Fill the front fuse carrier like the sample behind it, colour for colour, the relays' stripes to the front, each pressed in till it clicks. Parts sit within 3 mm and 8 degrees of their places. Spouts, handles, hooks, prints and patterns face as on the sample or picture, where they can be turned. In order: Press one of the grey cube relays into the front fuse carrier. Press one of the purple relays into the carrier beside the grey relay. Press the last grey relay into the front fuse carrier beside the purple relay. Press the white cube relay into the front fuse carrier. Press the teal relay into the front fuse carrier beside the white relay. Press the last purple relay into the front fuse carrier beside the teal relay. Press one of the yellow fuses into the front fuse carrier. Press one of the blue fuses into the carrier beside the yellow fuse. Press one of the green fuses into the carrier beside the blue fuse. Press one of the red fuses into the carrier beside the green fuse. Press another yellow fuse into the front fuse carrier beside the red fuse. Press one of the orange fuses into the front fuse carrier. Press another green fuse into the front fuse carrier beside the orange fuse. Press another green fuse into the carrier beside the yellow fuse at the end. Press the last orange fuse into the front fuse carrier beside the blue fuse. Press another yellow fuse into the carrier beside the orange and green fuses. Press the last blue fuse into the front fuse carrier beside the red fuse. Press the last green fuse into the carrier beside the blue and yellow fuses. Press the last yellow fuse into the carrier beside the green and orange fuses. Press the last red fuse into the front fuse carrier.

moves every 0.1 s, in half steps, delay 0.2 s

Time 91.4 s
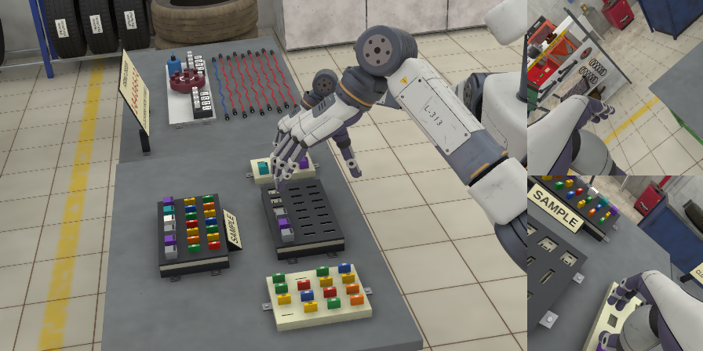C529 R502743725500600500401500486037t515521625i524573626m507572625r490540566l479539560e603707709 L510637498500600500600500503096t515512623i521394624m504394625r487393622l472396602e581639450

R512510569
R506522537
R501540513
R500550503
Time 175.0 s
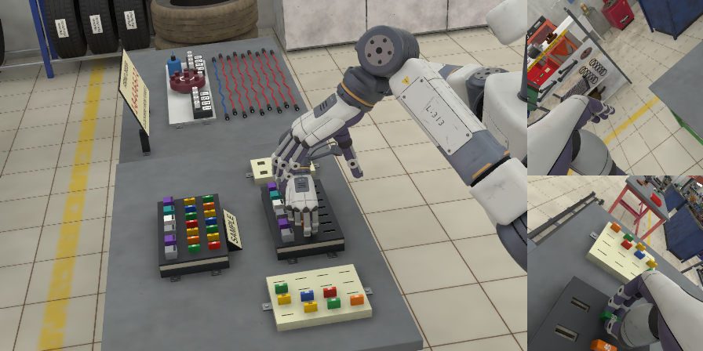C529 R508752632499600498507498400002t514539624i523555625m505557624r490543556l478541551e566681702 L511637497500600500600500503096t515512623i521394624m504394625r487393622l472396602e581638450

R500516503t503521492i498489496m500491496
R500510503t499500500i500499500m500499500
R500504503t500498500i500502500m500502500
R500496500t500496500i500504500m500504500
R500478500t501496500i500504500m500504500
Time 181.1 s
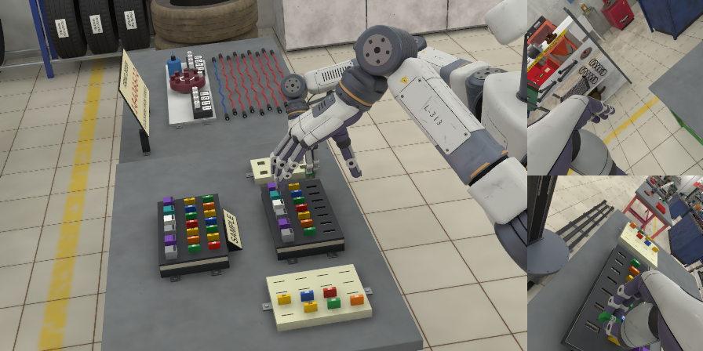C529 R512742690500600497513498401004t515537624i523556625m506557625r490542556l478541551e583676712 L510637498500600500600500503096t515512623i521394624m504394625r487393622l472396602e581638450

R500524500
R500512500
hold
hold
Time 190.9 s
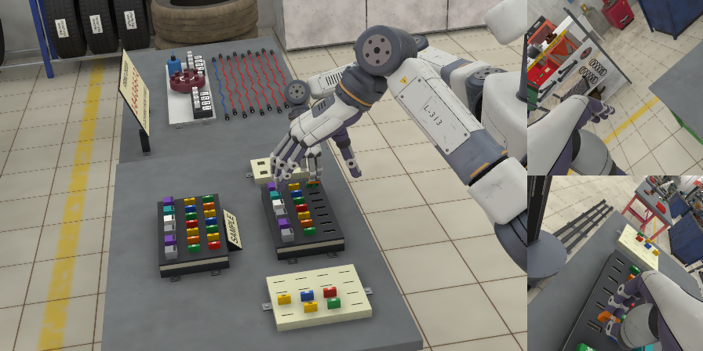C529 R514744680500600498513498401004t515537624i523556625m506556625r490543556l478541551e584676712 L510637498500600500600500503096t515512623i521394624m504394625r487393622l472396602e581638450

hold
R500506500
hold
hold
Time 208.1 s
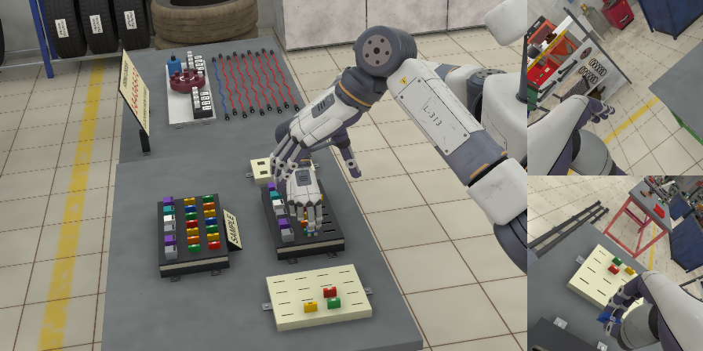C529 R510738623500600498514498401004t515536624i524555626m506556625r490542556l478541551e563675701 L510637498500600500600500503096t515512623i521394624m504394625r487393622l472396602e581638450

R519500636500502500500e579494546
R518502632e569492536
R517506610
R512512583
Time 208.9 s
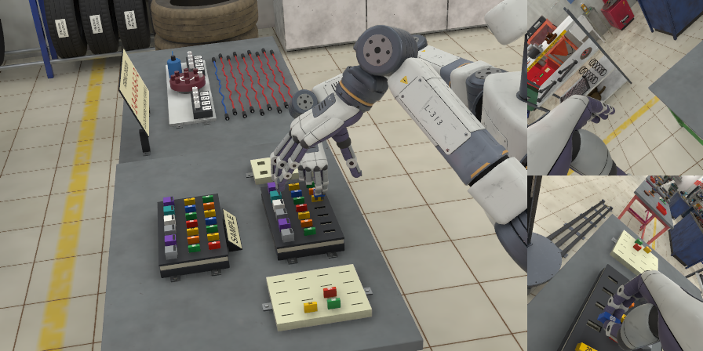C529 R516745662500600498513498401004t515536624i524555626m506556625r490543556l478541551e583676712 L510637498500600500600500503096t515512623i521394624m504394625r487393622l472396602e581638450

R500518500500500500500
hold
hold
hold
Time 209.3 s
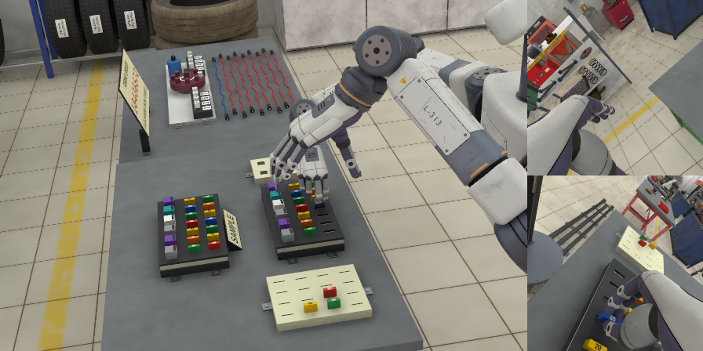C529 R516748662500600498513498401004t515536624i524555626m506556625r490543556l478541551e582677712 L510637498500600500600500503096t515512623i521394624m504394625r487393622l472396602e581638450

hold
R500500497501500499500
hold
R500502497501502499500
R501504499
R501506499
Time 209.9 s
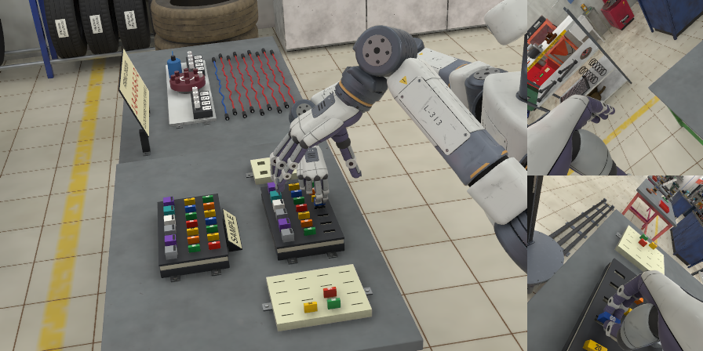C529 R516748661501600499513499401004t515536624i524555626m506556625r490543556l478541551e582677711 L510637498500600500600500503096t515512623i521394624m504394625r487393622l472396602e581638450

R500508500
R500508500
R500508500
R500506500
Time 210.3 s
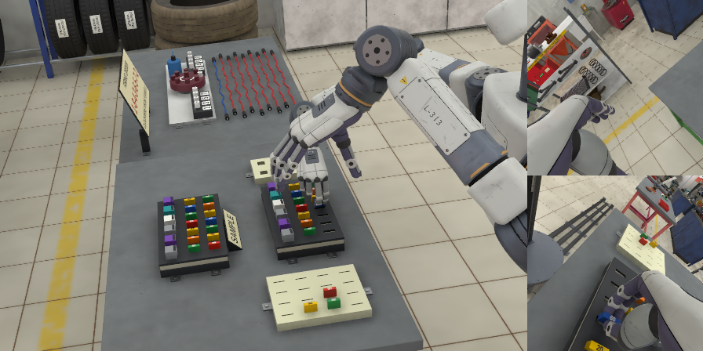C529 R516749661501600499512499401004t515536624i524555625m506556625r490543556l478541551e582677711 L510637498500600500600500503096t515512623i521394624m504394625r487393622l472396602e581638450

hold
hold
R501512501t502517494i498491496m499492496
R501520501t504529487i497485493m499486493r500499501
R501526504t505536481i496481491m499483490r500500501
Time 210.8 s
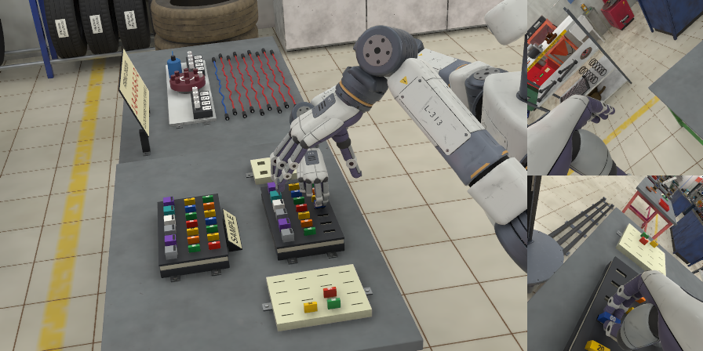C529 R516750661501600499512499401004t515536624i524555625m506556625r490543556l478541551e582677711 L510637498500600500600500503096t515512623i521394624m504394625r487393622l472396602e581638450

R501528504t505536480m499483490
R501524504t505537480m499482490r500500499
Ri496481490
Rt506537480
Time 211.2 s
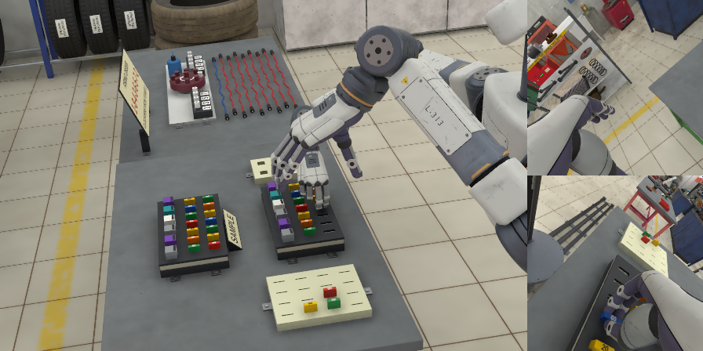C529 R516752661500600499512499401002t514537623i523554625m505555624r490543557l478541551e581678711 L511637497500600500600500503096t515512623i521394624m504394625r487393622l472396602e581638450

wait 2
R500514503t503520492i499490496m500490495
R499508501t501500500i501500500m500499500
R499502501t500498500i500502500m500502500
R500496500t500496500i500504500m500504500
R500478500
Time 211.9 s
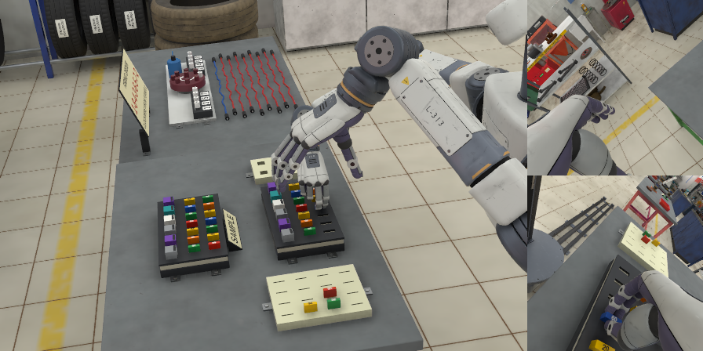C529 R516752661500600499512499401005t514536624i522556625m505556625r490543556l478541551e581678711 L510637497500600500600500503096t515512623i521394624m504394625r487393622l472396602e581639450

R500462500
R500454494t501499500i500502500m500502500r500498503l501498502e503482503
R501460482t501499501i501502501m501502501r500498506l500498505
R499474450t501499501r500498506l500498505
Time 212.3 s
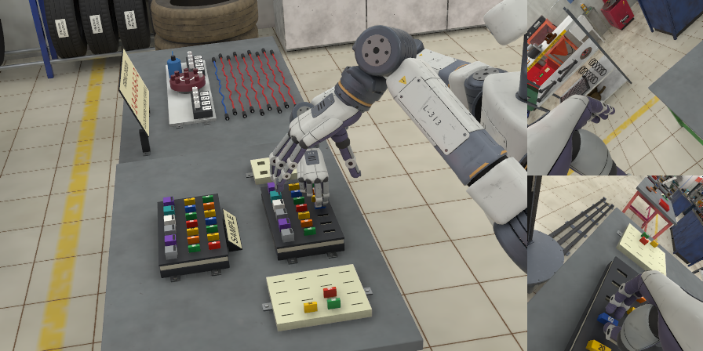C529 R517746661501600499512499401012t514533623i522559625m505560625r490542557l478541552e583676712 L510637498500600500600500503096t515512623i521394624m504394625r487393622l472396602e581638450

R500490418i501501500r500500503
R500498387500498500500i501501500m501501500r500500502l501500502
R502500368r500500502l501500502e445504473
R501500359e434504464
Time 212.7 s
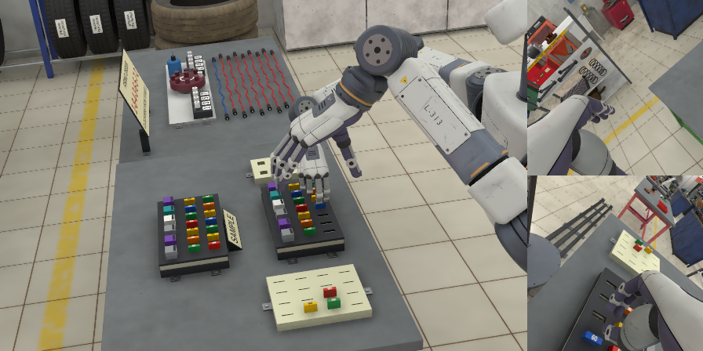C529 R517743647501600499512499401015t514532624i523561625m506562625r490540562l478539557e578676710 L510637498500600500600500503096t515512623i521394624m504394625r487393622l472396602e581638450

R502500357r500500502l500500502e424500454
R502502360r500500502
R501500359
R501498359499498501500
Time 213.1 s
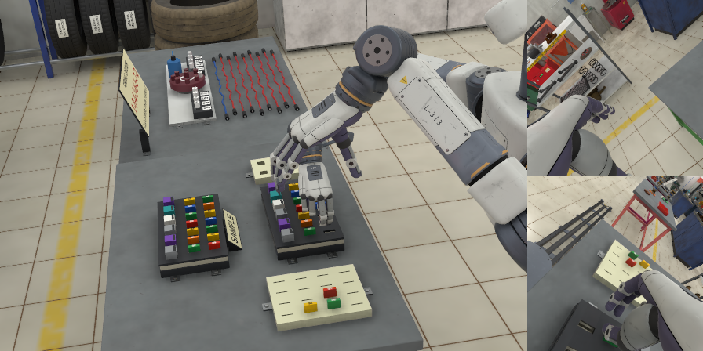C529 R517743619501600500513500401015t514532624i524562626m507562625r490540565l479539559e564677701 L510637497500600500600500503096t515512623i521394624m504394625r487393622l472396602e581639450

R502498360e417500416
R502500360e421494412
R501500361
R502502368500500500500
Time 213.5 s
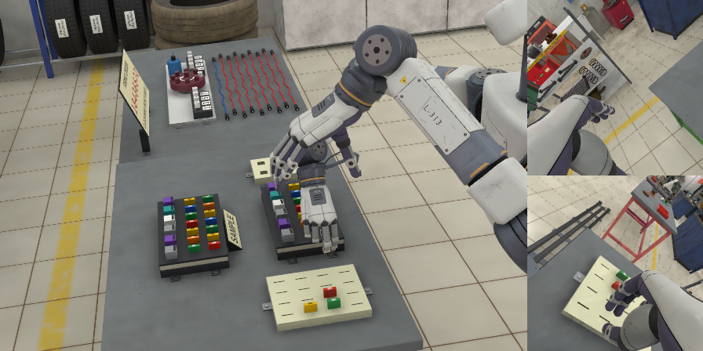C529 R517743592500600500514500401015t514532624i524562626m507562625r490540566l479539559e547677686 L510637498500600500600500503096t515512623i521394624m504394625r487393622l472396602e581638450

R502502383
R502512417e465502431
R502524451
R500542480
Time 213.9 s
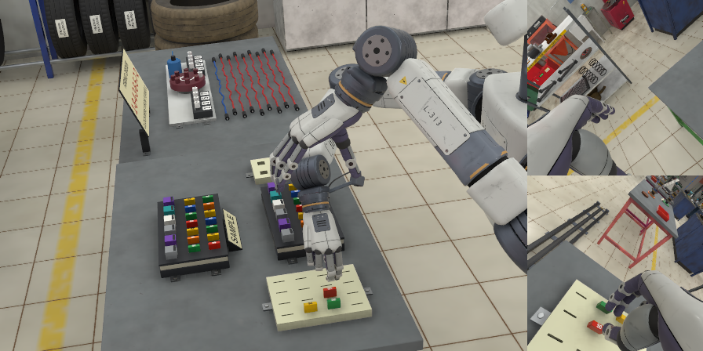C529 R517744569501600500514500401015t514532624i524562626m507562625r490540566l479539559e536678668 L510637497500600500600500503096t515512623i521394624m504394625r487393622l472396602e581638450

R500554494
R499550501
R500536500
R500520500
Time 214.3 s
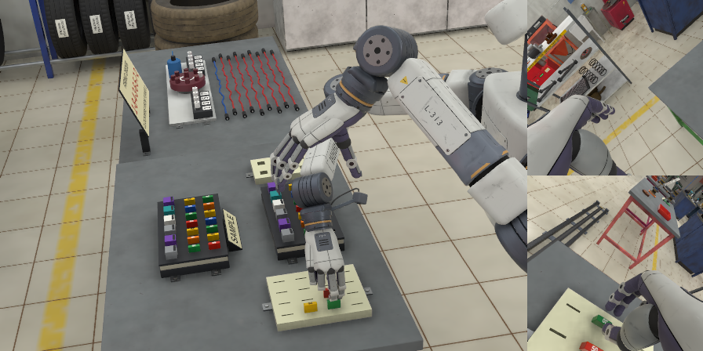C529 R517752566501600500514500401015t514532624i524562626m507562625r490540566l479539559e536683664 L510637498500600500600500503096t515512623i521394624m504394625r487393622l472396602e581638450

hold
hold
hold
Rt501505500i500494500m500495500
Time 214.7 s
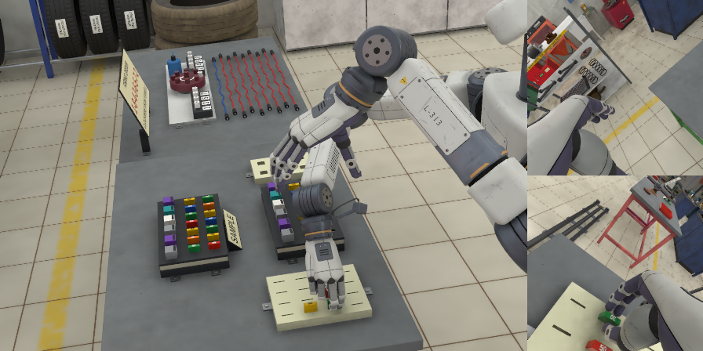C529 R517755566500600500514500401015t514532624i524562626m507562625r490540566l479539559e536684664 L510637498500600500600500503096t515512623i521394624m504394625r487393622l472396602e581638450

hold
Rt500505500i500493500m500495500
Rt500504500i500493500m500494500
Rt500501499i500498499m500499499
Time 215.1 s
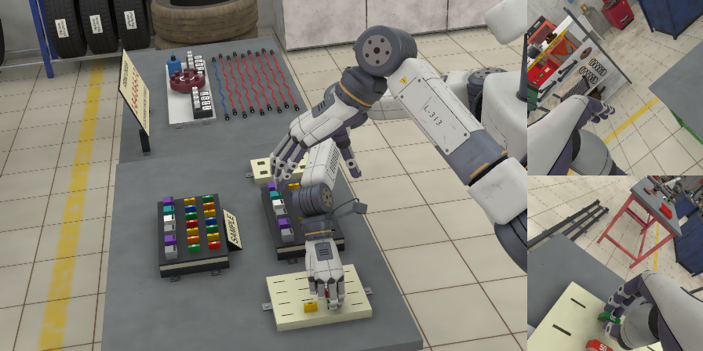C529 R517755566500600500514500401007t515535625i524557626m507558626r490540566l479539559e536684664 L510637498500600500600500503096t515512623i521394624m504394625r487393622l472396602e581638450

Rt501508497i499496497m499497498r500500499l500500499
Rt502515495i498494497m499495497r500500497l501500497
Rt502517494i498492497m499493497
R500496500r500500497l501501497
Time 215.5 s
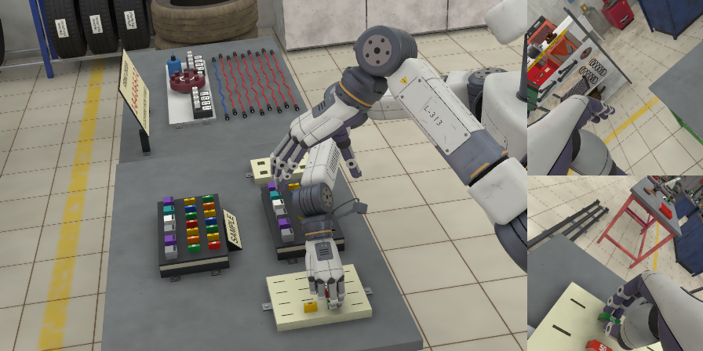C529 R517755566500600500514500401005t515536624i524556626m506557625r490540564l479539558e536684664 L510637498500600500600500503096t515512623i521394624m504394625r487393622l472396602e581638450

R500478500r500500497l501500497
R501454501i498491497l500500498
R500434508501508501500r499500497l500500498e501454518
R501424521501522501500e508440534
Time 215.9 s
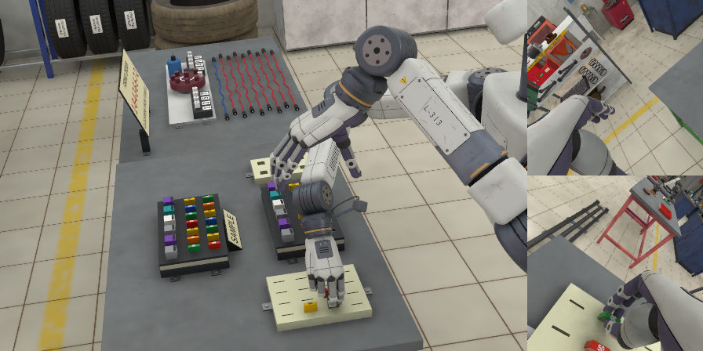C529 R517751566500600500514500401004t515537624i524556626m506557625r491540561l479539555e536682665 L510637497500600500600500503096t515512623i521394624m504394625r487393622l472396602e581638450

R500440545500546500500i498491496r500501497l500501498e521430555
R501462566500568500500e535446572
R501480578500580500500e545476579
R501490581499584499500r499501499l500501499e549500578
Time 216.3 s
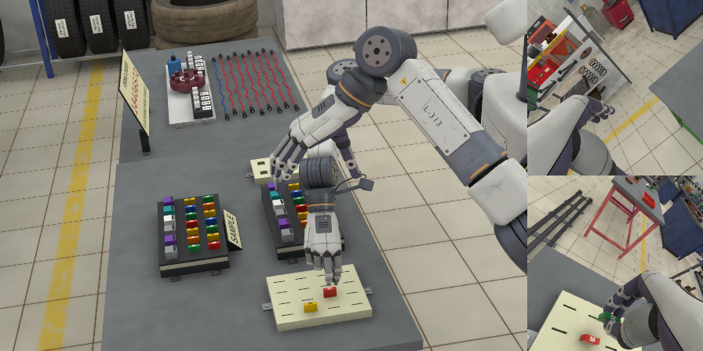C529 R517739576499600500480500402004t515537624i524555626m506557625r490541557l479540552e540670674 L510637497500600500600500503096t515512623i521394624m504394625r487393622l472396602e581638450

R500498582499586499500e549514567 Le499502501
R498500589500596500500e551528560
R498500598500608500500r500501499l500501499e548530554
R500500607499616501500e541524541
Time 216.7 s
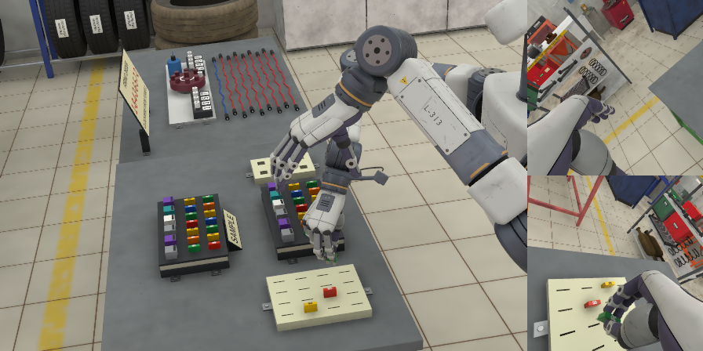C529 R518739593500600500427500432004t515537624i524555625m506557625r490542557l478541551e550672689 L510638498500600500600500503096t515512623i521394624m504394625r487393622l472396602e581639450

R498500612501620501500
R498502612501620501500
R498500612503620500500e506518503
R498502612503620500500e500512500
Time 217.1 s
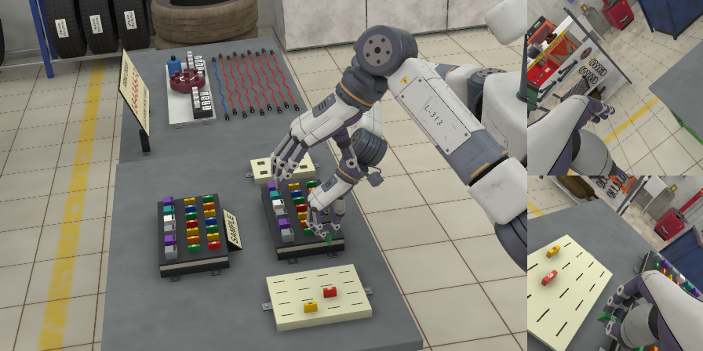C529 R517738612499600499400499495004t515537624i524555625m506557625r490542556l478542551e556677695 L510637498500600500600500503096t515512623i521394624m504394625r487393622l472396602e581639450

R500502613503620500500e497510494
R501502612503620497500e500510500
R500502610503618497500e500498500
R500506602503608497500e499476501
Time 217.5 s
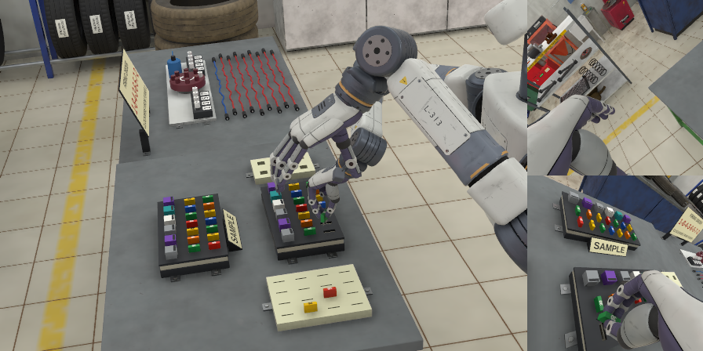C529 R517738636498600500435499576004t515537624i524555625m506557625r490542556l478542551e557679696 L510637498500600500600500503096t515512623i521394624m504394625r487393622l472396602e581639450

R500510588503592497500e499468501
R500524559503564497500e497482500
R500540531501534499500
R501544510501512499500
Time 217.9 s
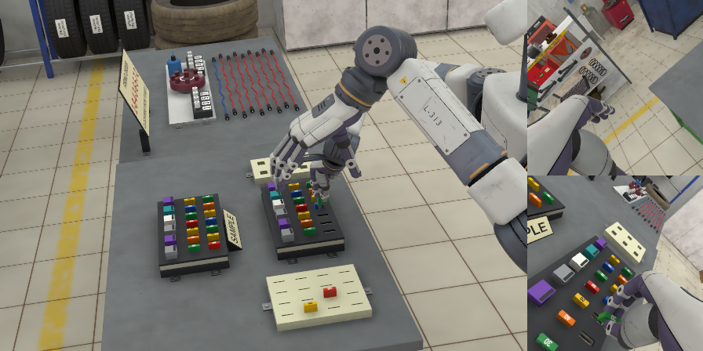C529 R517741652500600502484498599004t515537624i524555625m506557625r490542556l478542551e558675697 L510637498500600500600500503096t515512623i521394624m504394625r487393622l472396602e581638450

R500536503500504500500
R500522500
hold
hold
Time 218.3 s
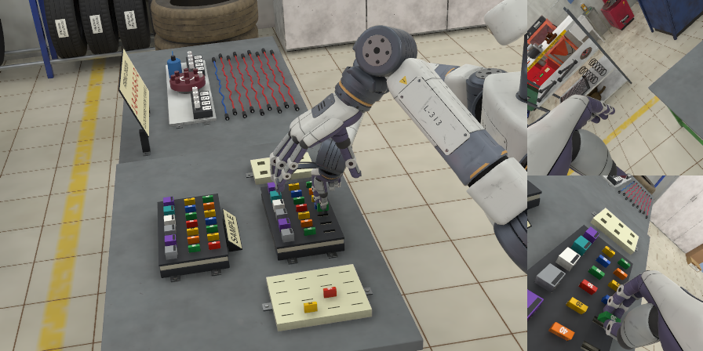C529 R517748652500600502487498599004t515537624i524555625m506557625r490542556l478542551e557678696 L510637498500600500600500503096t515512623i521394624m504394625r487393622l472396602e581639450

hold
R499502499501504499500
R499502499501506496500
R499506499501506496500
R499508499
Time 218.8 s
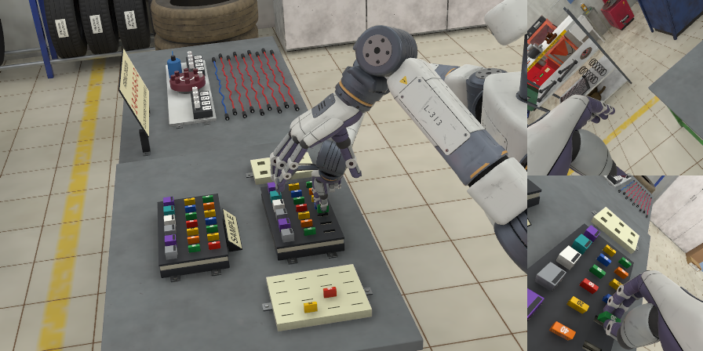C529 R517748652501600502489498599004t515537624i524555625m506557625r490542556l478542551e557678695 L510637498500600500600500503096t515512623i521394624m504394625r487393622l472396602e581639450

R500510500
R500510500
hold
Rt502514495i497490496m500492496r500501500
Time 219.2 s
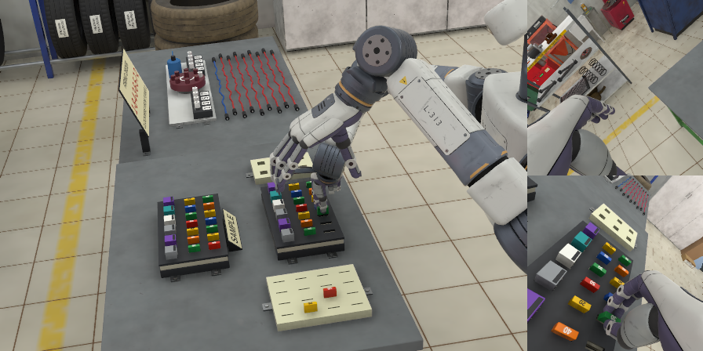C529 R517749652502600503490498600004t515537624i524555625m506557625r490542556l478542551e556679695 L510637498500600500600500503096t515512623i521394624m504394625r487393622l472396602e581639450

R500504500
hold
hold
R501512501t504525490i497486494m499488494r500500501l501500501
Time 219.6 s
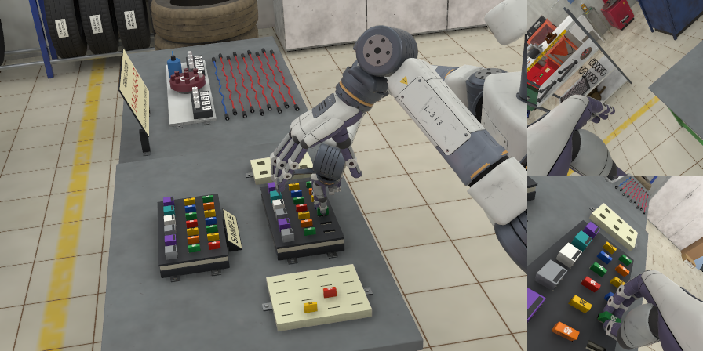C529 R517750652502600503490497600004t515537624i523555625m507556625r490543556l478542551e556679695 L510637497500600500600500503096t515512623i521394624m504394625r487393622l472396602e581639450

R501520501t506537480i496479490m498482490
R503526503t506538479
R503528503i496479490r500500499
R503528503m498481490l500500499
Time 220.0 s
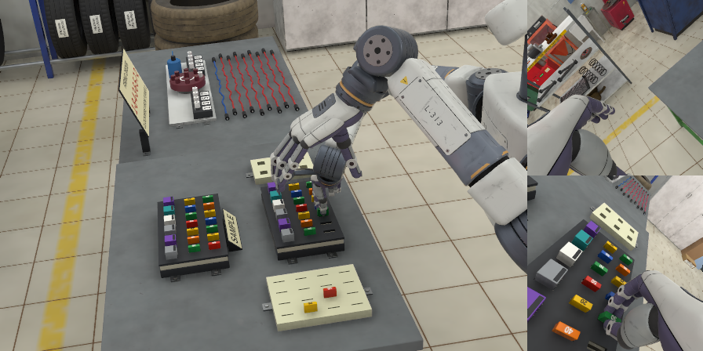C529 R517751652501600503490497599002t514538623i522555625m507556625r490543557l479542552e556680694 L510637497500600500600500503096t515512623i521394624m504394625r487393622l472396602e581638450

hold
R501518501
hold
hold
